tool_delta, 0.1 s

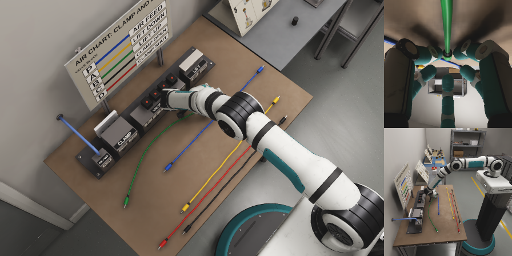R 95 1385 685, 66 68 33, 23 -59 78, 35, tips 0 -25 146, 24 -8 146, 16 21 146, -15 20 146, -24 -8 146. Base. Camera 2264, 0 93 38, 100 0 0

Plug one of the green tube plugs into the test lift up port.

R500500504500500500496t500503501i497501501m498497500r502497501l503501500
